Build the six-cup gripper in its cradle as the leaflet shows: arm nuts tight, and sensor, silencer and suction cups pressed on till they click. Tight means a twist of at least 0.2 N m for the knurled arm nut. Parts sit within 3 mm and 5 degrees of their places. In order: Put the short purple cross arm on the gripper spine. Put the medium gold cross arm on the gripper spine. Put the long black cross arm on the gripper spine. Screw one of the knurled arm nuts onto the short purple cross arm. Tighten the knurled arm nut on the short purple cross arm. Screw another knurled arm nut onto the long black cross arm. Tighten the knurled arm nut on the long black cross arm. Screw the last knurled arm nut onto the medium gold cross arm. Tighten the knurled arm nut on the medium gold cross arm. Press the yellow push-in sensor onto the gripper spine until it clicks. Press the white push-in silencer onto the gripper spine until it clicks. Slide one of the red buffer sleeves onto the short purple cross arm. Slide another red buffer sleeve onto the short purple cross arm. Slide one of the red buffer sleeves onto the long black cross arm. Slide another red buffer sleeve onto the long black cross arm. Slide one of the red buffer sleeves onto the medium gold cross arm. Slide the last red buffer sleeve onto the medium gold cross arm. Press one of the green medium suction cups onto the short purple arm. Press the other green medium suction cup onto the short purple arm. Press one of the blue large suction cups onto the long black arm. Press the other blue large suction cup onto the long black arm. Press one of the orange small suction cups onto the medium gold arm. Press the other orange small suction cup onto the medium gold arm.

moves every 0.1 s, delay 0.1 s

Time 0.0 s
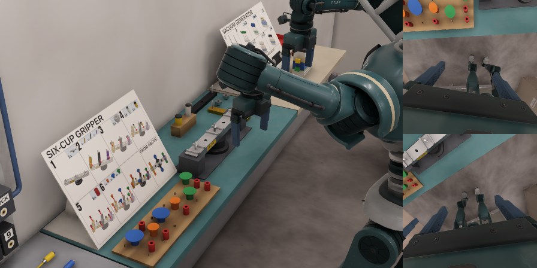C531 R573685650499600499569501572110e638640687 L533705586499600501569500572110e521623516

hold
B503499502
B512496508
B525493516
B538490524
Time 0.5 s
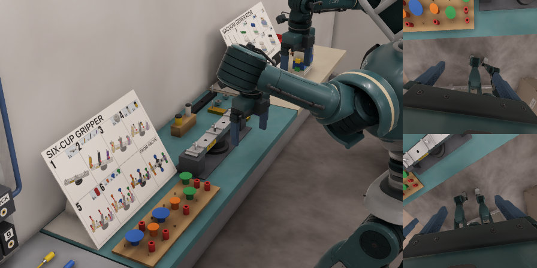C531 R571684651499600500568501573110e636640689 L531704586499600501568500573110e520623517

B549488531
B557486536
B562484539
B564483541
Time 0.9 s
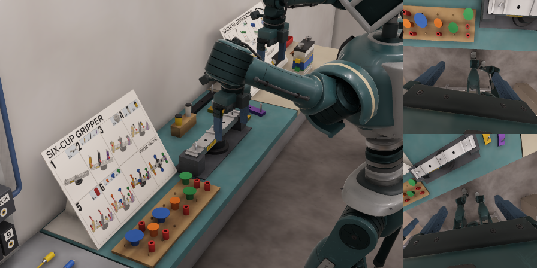C531 R551684663499600499561501579110e615640704 L518704595499600501561500579110e514623524

B564484541
B561485539
B555486535
B546488530
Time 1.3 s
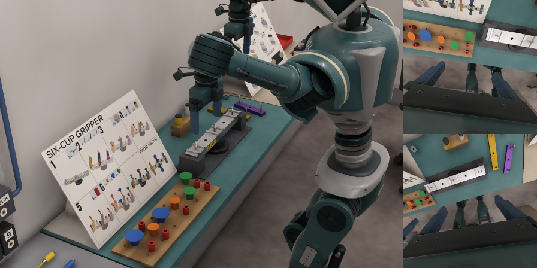C531 R525685676500600499551501586110e584640724 L500705604499600500551500586110e505623533

B535491523
B524494515
B511497507
hold
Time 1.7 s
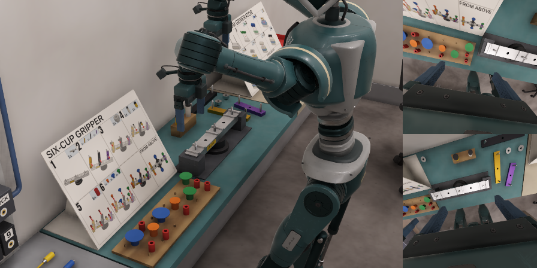C531 R511685681500600499546501589110e565640734 L491705608499600500546500589110e499623537

hold
hold
hold
hold
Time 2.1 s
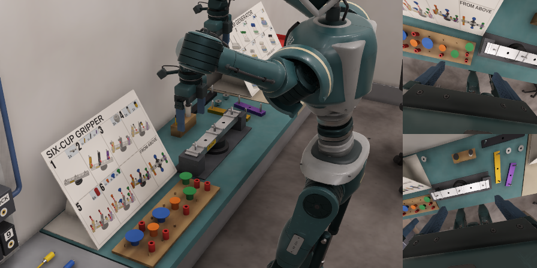C531 R512684680499600499546501589110e564640734 L491704608499600500546500589110e499623537

hold
hold
R503505505500501500492
R507512511500502500484
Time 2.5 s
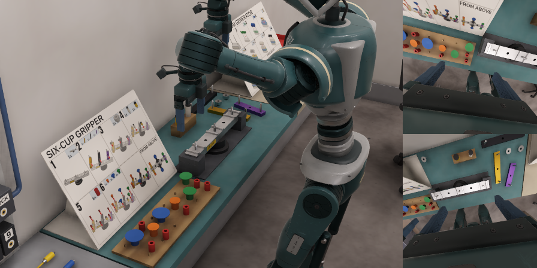C531 R512684680499600499546501589110e564640734 L491705608499600500546500589110e499623537

R513523520500503500500
R518531527500503500488
R522538535500504500500
R525542539500504500492
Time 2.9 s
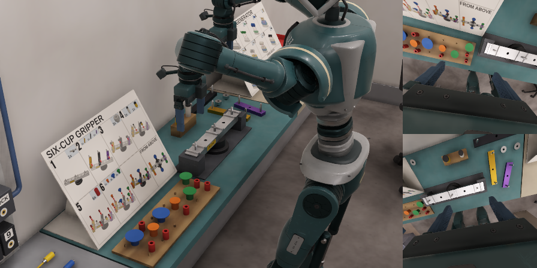C531 R516693688499600499549501587086e571645740 L491705608499600500546500589110e499623537

R527544541500504499500
R527545541500504499492
R526545540500505500500e544518514
R526544540500505500492e543515510
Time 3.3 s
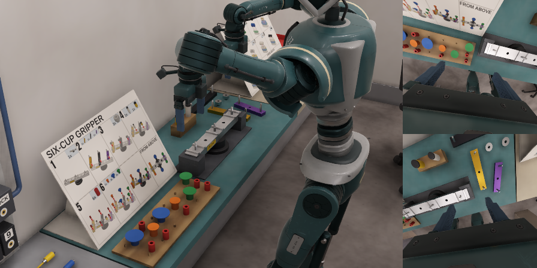C531 R528714707500600499555501583070e588655749 L491705608499600500546500589110e499623537

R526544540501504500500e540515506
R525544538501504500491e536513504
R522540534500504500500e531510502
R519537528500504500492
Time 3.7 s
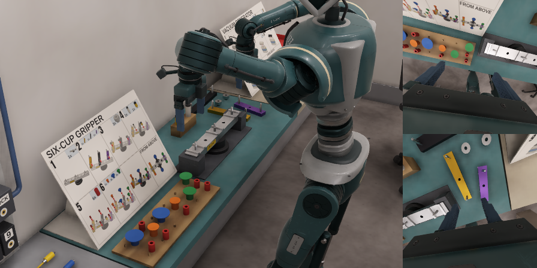C531 R538732723499600500560500580053e605661753 L491705608499600500546500589110e499623537

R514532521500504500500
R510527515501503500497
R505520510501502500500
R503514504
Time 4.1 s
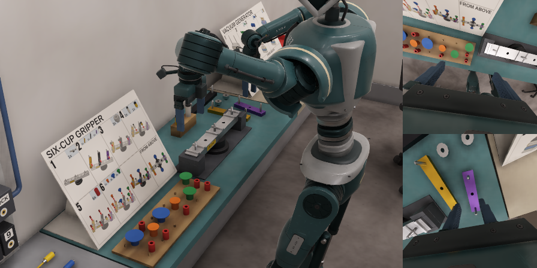C531 R544745732500600500564500577042e612665753 L491705608499600500546500589110e499623537

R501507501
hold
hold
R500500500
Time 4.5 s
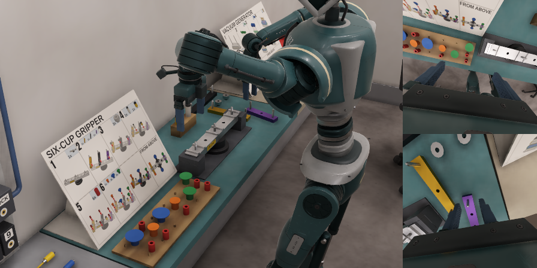C531 R544748732500600500564500576042e612666752 L491705608499600500546500589110e499623537

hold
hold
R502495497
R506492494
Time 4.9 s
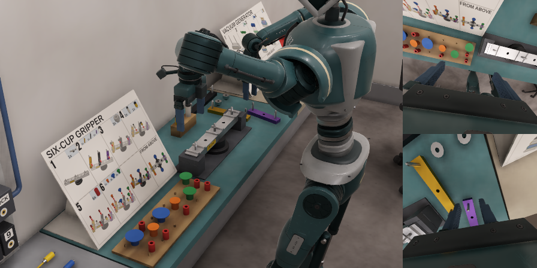C531 R544748732500600500564500577042e612666752 L491705608499600500546500589110e499623537

R512494486
R518499480
R519503479499500499500
R517504482
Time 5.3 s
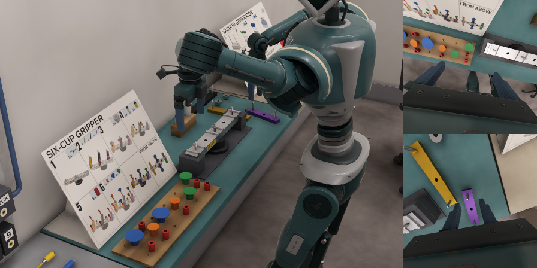C531 R550746726500600500564500577042e615666752 L491705608499600500546500589110e499623537

R512504486
R508503491
R504502496
hold
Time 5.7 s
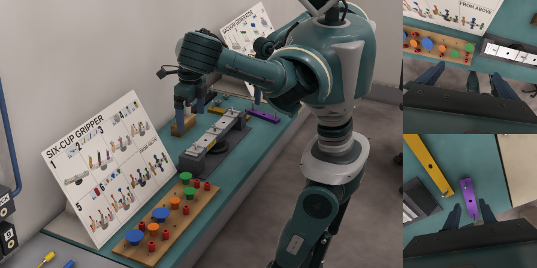C531 R554747721500600500564500577042e618666752 L491705608499600500546500589110e499623537

hold
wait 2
R501505499
R502511498
R503518496
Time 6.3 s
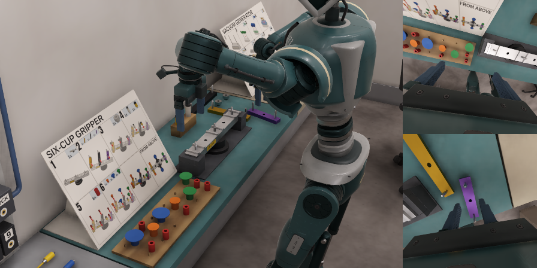C531 R555748721500600499564500576042e618667752 L491705608499600500546500589110e499623537

R504522495
R504522496501500501500
R503519497
R502513498
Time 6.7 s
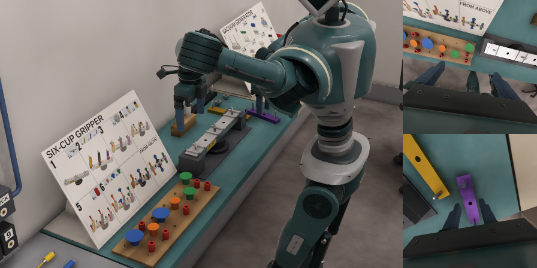C531 R556757719500600500564500576042e616670752 L491705608499600500546500589110e499623537

R501508499
R500505500
R500503500
hold
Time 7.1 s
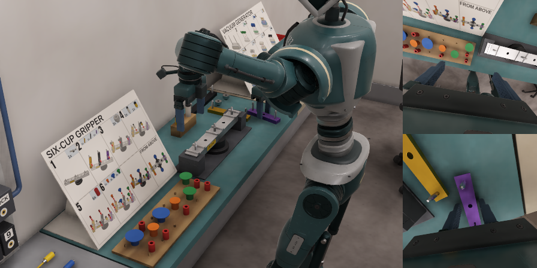C531 R557761719500600500565500576042e615671752 L491705608499600500546500589110e499623537

hold
R500500500500500500460
R500500500500500500460
R500500500500500500460
hold
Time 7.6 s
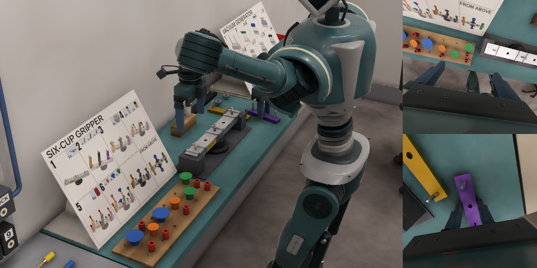C531 R557761719500600500565500576031e615671752 L491705608499600500546500589110e499623537

hold
hold
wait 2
R500492500e501493501
R499483499
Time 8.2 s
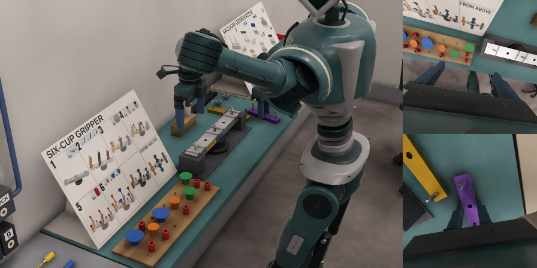C531 R557761719500600500564500576029e615671752 L491705608499600500546500589110e499623537

R494469496500499500500
R489460491500497500500
R478455483500496500500
R469457475500494500500
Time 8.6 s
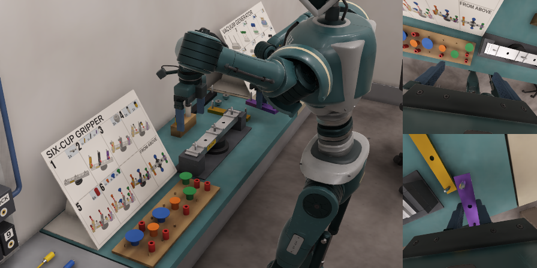C531 R554747716499600500563500578029e615667752 L491705608499600500546500589110e499623537

R461463469500493499500
R458470466500493500500
R459478467500493500500e445493491
R463484470500493500500e450492488
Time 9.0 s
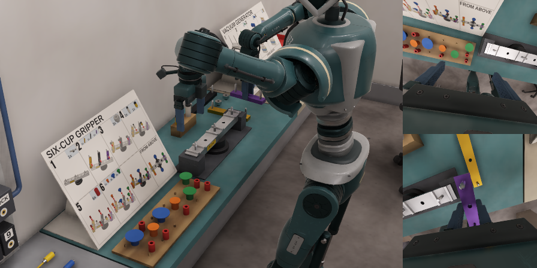C531 R538733703500600500555500584029e597665751 L491705608499600500546500589110e499623538

R469491475500493500500
R475497480500494501500
R485504488
R493508494
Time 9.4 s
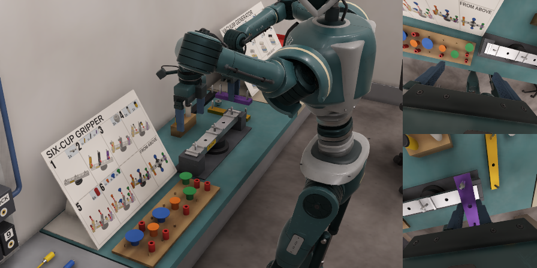C531 R526730693500600500547500588029e579663746 L491705608499600500546500589110e499623537

R498506498
hold
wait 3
R500501500
R500503500
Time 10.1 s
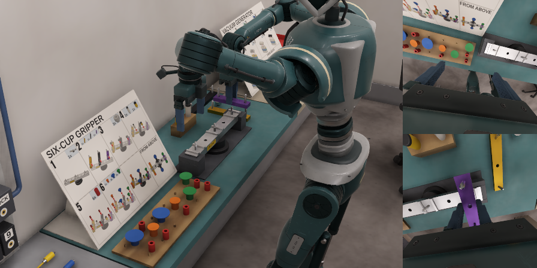C531 R525732692500600500547500588029e577664745 L491705608499600500546500589110e499623537

R501505500
R501505500500499499500
R501505500
R500505500
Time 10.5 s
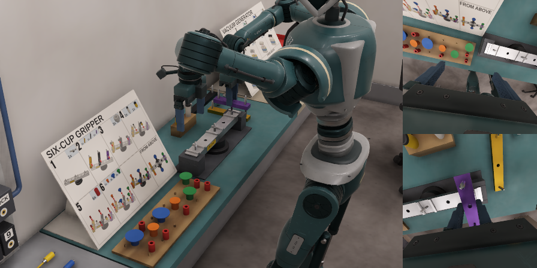C531 R525734692500600500546500589029e577665745 L491705608499600500546500589110e499623537

R500506500
R500506500
R501505500499500501500
R501505500499500503500
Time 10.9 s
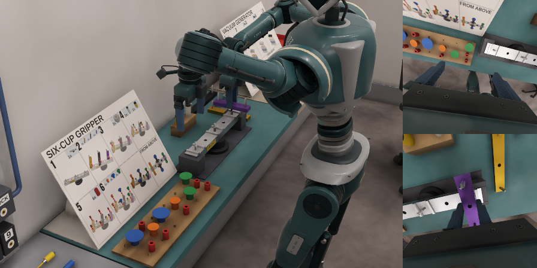C531 R525736692500600500546499589029e577666745 L491705608499600500546500589110e499623537

R501505500499500504500
R501505500499500504500
R501505500
R501505500499500501500
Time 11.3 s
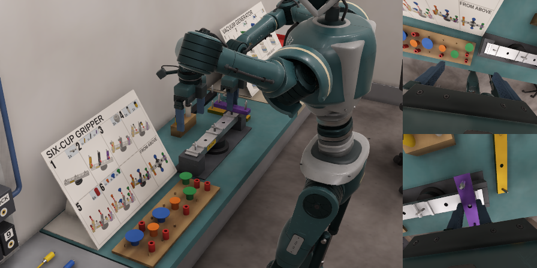C531 R525738692496600499546503589029e579668746 L491705608499600500546500589110e499623537

R501505500
R500505500501500497500
R499505499502500495500
R499505499502500495500
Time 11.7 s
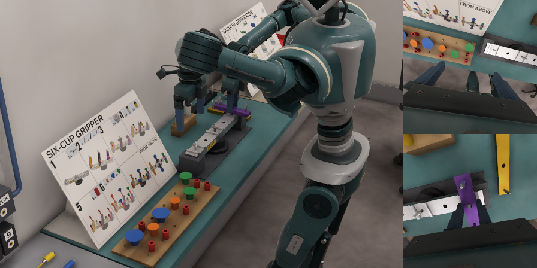C531 R525741692496600498546503589029e579669745 L491705608499600500546500589110e499623537

R499505500
R500504500
R500502500
hold
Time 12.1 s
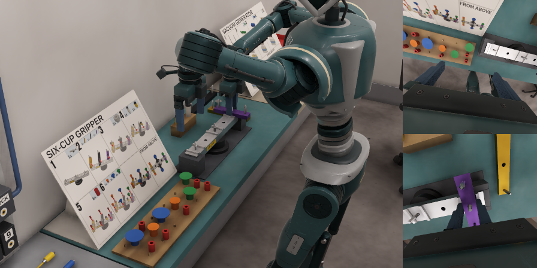C531 R525743692501600500546500589029e576670744 L491705608499600500546500589110e499623537

R500500500
hold
R500501500500500500513
hold
hold
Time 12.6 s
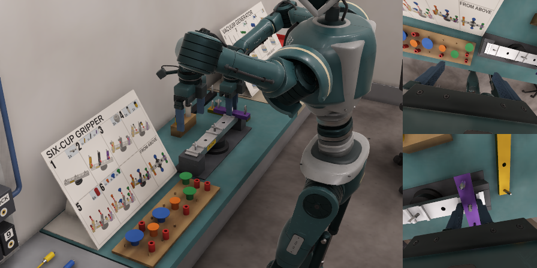C531 R525743692500600500546500589036e576670744 L491705608499600500546500589110e499623537

hold
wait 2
R500492500 L497502492500500500487
R500483500 L493505482500500500474
R500472502 L487508467
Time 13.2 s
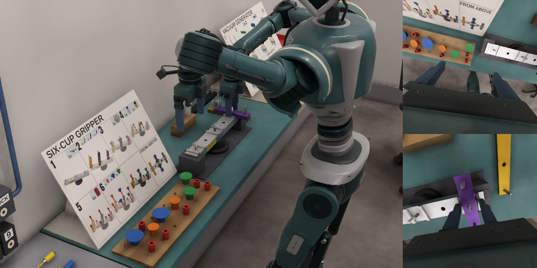C531 R525742692500600500546500589042e576670744 L491705607499600500546500589105e499624536

R500467506 L483511454500499500475
R499473517 L479514444
R499486529 L477516440499499500480
R498502542 L478518443
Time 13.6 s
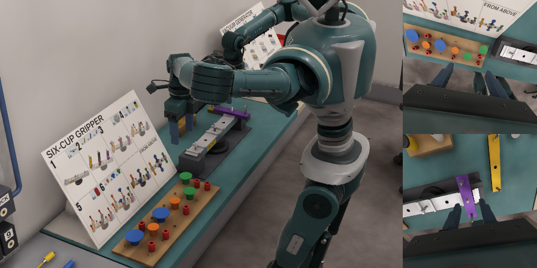C531 R525731695500600500546500589042e579664746 L484709589499600501545499589071e507637519

R499515550499500500500 L481519450499500500483
R499524548 L485520460e525558482
R499528540 L489519470499499500491e518540492
R499529528e506506501 L493517480
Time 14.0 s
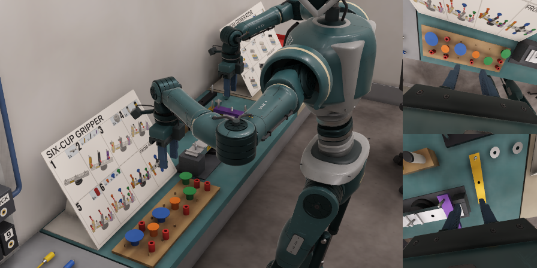C531 R524735714500600499546501589042e589665750 L476717568500600501545499589045e520664506

R500527518 L496513490
R500520508 L499507496
R500514503 L500503499
R499507501
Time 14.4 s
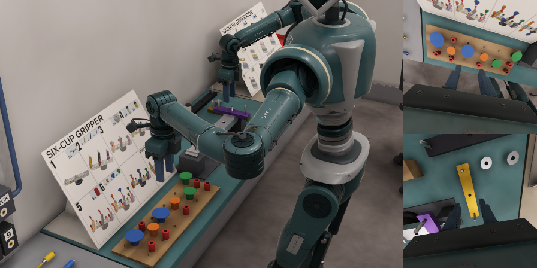C531 R524746723500600499546501589042e591668750 L474722563500600500544500590040e523670505

hold
R500500499
hold
hold
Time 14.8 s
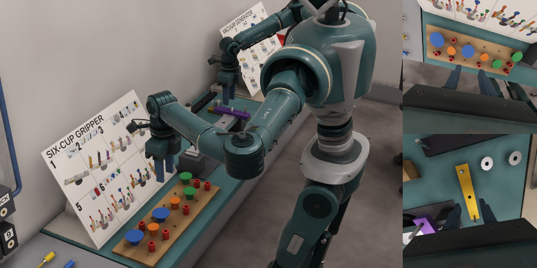C531 R524748723500600499546500589042e590669749 L474722563500600500544500590040e523670505

hold
R500505500
R500511500
R500517500
R500521500501500500500
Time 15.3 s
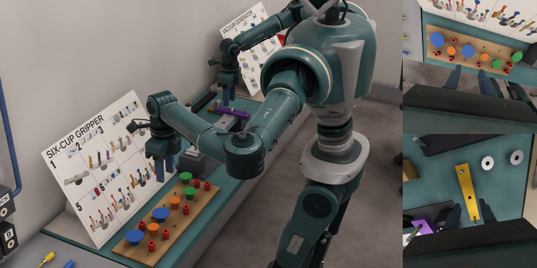C531 R524750723500600500546500589042e590670749 L474722563500600500544500590040e523670505

R500521500
R500518499
R499512500
R500508500
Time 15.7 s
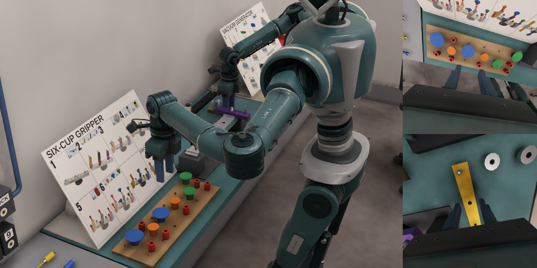C531 R524758723500600500546500589042e588673748 L474722563500600500544500590040e523670505

R500504500
R500503500
hold
hold
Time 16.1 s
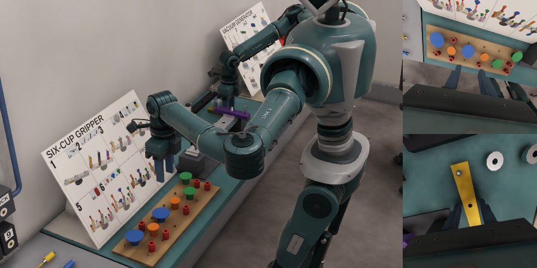C531 R524760723500600500546500589042e588675748 L474722563500600500544500590040e523670505

R500500500500500500460
R500500500500500500460
R500500500500500500460
hold
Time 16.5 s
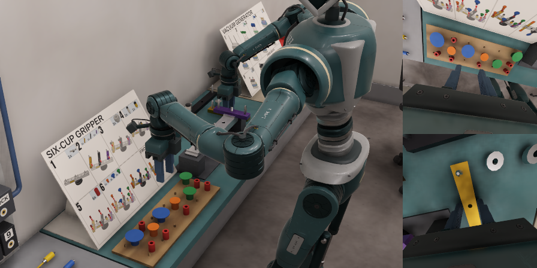C531 R524761723500600500546500589032e588675748 L474722563500600500544500590040e523670505

hold
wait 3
R500490500
R500479499
R498461497
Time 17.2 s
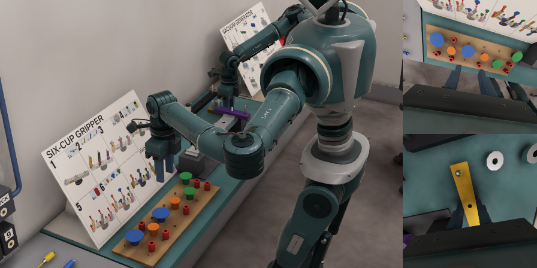C531 R524760722500600500546500589029e588674748 L474722563500600500544500590040e523670505

R497449492
R494443485
R491446476
R488455465e479481495
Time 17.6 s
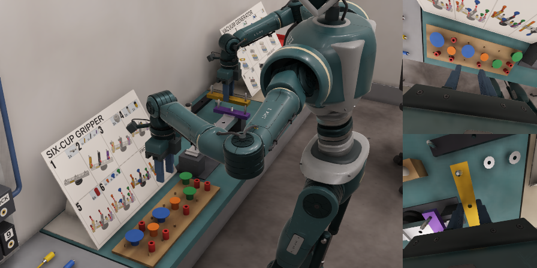C531 R523743720500600500546500589029e589667749 L474722563500600500544500590040e523670505

R485466456e469485490
R482480447e459492483
R479489440e453496477
R477495435
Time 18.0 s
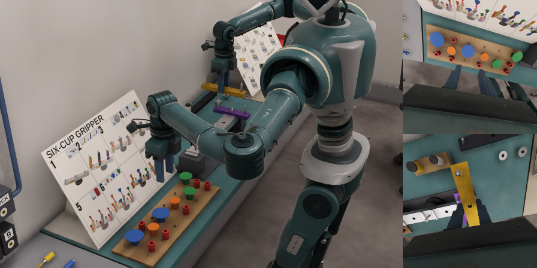C531 R517726702500600501546499589029e577661745 L474722563500600500544500590040e523670505

R476497433
R476497432500500501500
R477497433
R477498433
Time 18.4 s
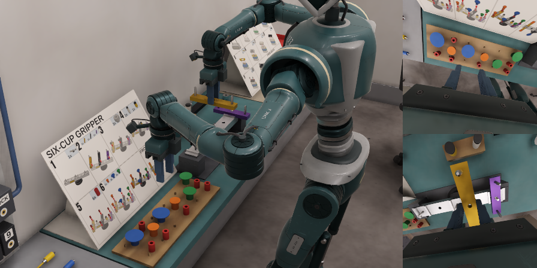C531 R508724674500600501546499589029e556661731 L474722563500600500544500590040e523670505

R477499433
R478503438
R481507445
R485513458
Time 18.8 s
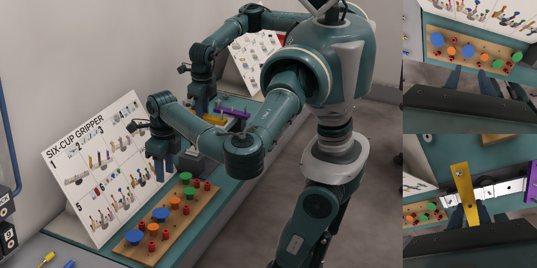C531 R498724646501600501546499589029e540663708 L474722563500600500544500590040e523670505

R489518470
R493518484
R497514494
R499508499
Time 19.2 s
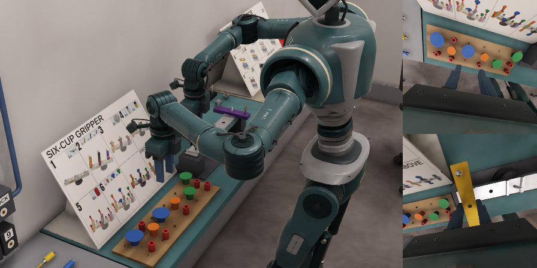C531 R494731632500600500546499589029e536667694 L474722563500600500544500590040e523670505

hold
hold
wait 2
R501500500
R502503500
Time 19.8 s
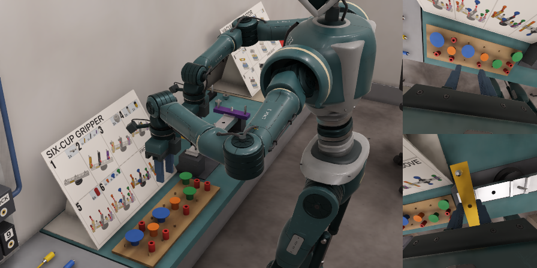C531 R494733632500600500546500589029e536668694 L474722563500600500544500590040e523670505

R502505500
R501505500
R500505500
R500505500
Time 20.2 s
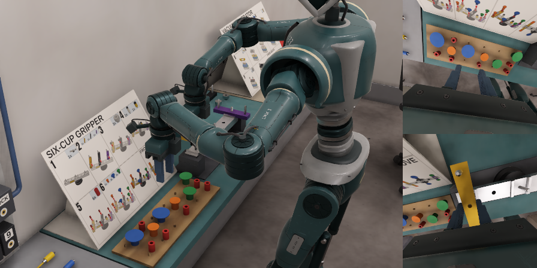C531 R494735632500600500546500589029e536669694 L474722563500600500544500590040e523670505

R500505500500500501500
R501505500499500503500
R501505500499500504500
R502505501499500504500
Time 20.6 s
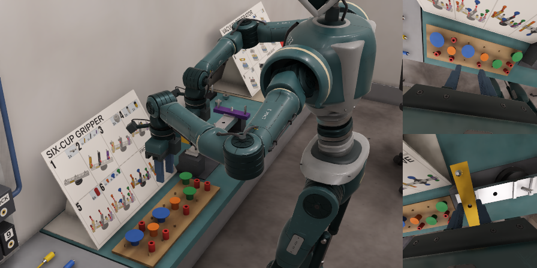C531 R494737632498600500546501589029e536670694 L474722563500600500544500590040e523670505

R501505500
R501505500499500501500
R500505500
R500505500501500498500
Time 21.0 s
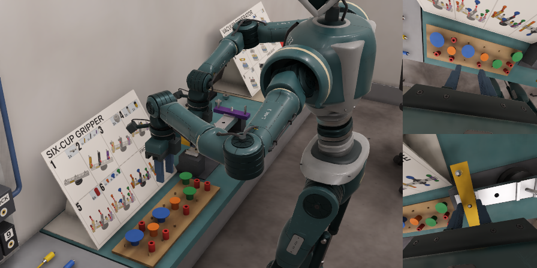C531 R495740632494600498546504589029e537671696 L474722563500600500544500590040e523670505

R499505500502500495500
R499504500501500495500
R499504499
R500504500
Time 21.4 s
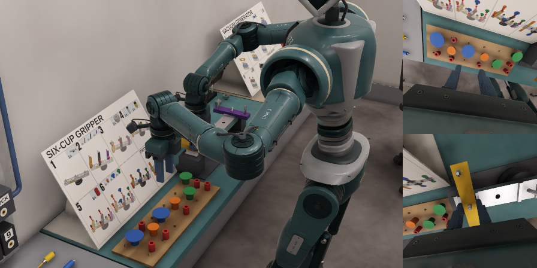C531 R494742632499600500546501589029e536673693 L474722563500600500544500590040e523670505

R500503500
hold
hold
R500499500
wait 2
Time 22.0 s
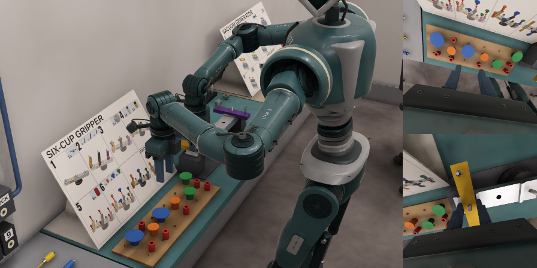C531 R494743632500600500546500589029e536673693 L474722563500600500544500590040e523670505

hold
R500500500500500500513
hold
hold
hold
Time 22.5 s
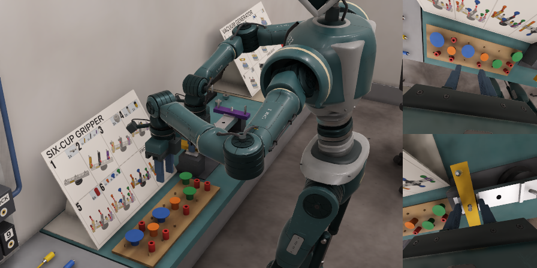C531 R494743632500600500546501589042e536673693 L474722563500600500544500590040e523670505

hold
hold
R500492500
R500483501
R501472504
